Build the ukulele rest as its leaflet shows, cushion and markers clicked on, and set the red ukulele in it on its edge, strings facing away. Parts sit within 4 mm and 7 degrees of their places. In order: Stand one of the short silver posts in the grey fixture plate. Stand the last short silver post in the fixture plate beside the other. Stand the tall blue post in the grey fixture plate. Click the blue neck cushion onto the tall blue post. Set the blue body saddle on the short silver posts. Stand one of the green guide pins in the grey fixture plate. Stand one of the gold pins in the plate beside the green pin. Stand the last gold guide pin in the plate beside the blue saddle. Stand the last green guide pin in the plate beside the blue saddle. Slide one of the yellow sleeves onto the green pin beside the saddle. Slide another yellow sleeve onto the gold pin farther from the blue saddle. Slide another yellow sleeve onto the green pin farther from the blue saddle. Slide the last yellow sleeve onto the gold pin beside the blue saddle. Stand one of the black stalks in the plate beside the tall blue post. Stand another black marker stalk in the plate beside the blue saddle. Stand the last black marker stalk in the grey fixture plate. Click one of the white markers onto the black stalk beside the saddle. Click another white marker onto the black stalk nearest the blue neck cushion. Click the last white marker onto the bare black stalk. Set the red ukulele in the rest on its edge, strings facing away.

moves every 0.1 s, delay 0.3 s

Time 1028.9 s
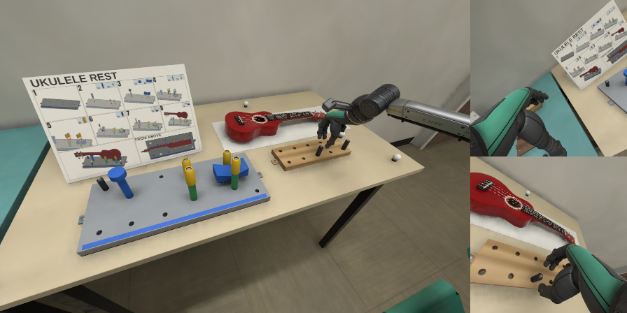C543 R583595379499600500501500600034t515522624i524571625m506571625r490541566l478539560e620536278 L369538288500600500533500406096t515512623i521394624m504394625r487393622l472396602e379531191 E480536

R498522500500500499500t500506500i500495500m500495500
R498524500i500495500
R499520500t500505500i500495500m500495500
R500512500t500505500i500495500m500495500
Ri500495500
Rt500504500i500494500m500495500
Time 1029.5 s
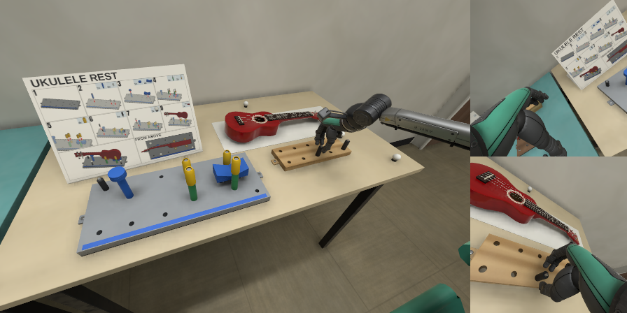C543 R583604380500600500501500600024t515527624i524566625m506567625r490541566l478539560e619537280 L369538288500600500533500406096t515512623i521394624m504394625r487393622l472396602e379531191 E480536

Rt500505500i500494500m500495500
Rt500505500i500494500m500495500
Rt500503500i500494500m500495500
Ri499498499m500499500
Rt501507498i499497499m500498499r500500499
